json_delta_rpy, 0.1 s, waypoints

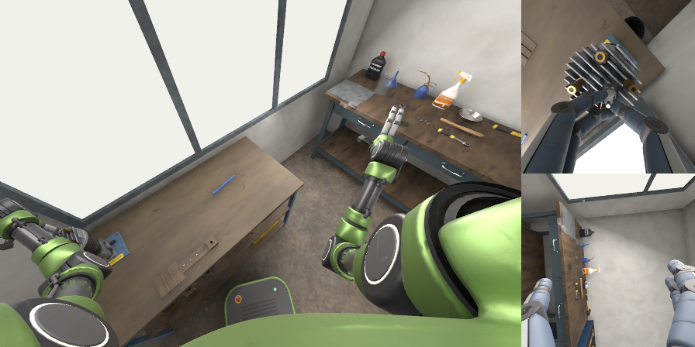R 548 -612 536, 77 -64 0, 0 0 100, 126, tips 0 -87 139, 12 86 140, -12 85 140. L 495 737 285, -3 -4 -100, 37 93 -5, 0, tips 0 8 144, 12 -8 146, -12 3 142. Base. Camera 105 -12 1029, 56 -13 -82, -22 -98 0

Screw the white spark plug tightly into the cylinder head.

{"right": {"position": {"x": -0.2, "y": -1.0, "z": -0.5}, "rotation": {"roll": 0.2, "pitch": 0.0, "yaw": 0.0}, "thumb": {"thumb_x": 0.0, "thumb_y": 0.1, "thumb_z": 0.0}, "index": {"index_x": 0.0, "index_y": 1.0, "index_z": -0.8}, "middle": {"middle_x": 0.0, "middle_y": 0.2, "middle_z": -0.6}}, "left": {"position": {"x": 0.5, "y": 2.0, "z": 1.6}, "rotation": {"roll": 2.0, "pitch": -1.8, "yaw": 31.4}, "thumb": {"thumb_x": 0.0, "thumb_y": 3.3, "thumb_z": 0.4}, "index": {"index_x": 0.0, "index_y": -3.4, "index_z": 0.1}, "middle": {"middle_x": 0.0, "middle_y": -3.5, "middle_z": 0.2}}, "base": {"forward": -0.7, "left": -0.2, "turn_left": 0.0}}
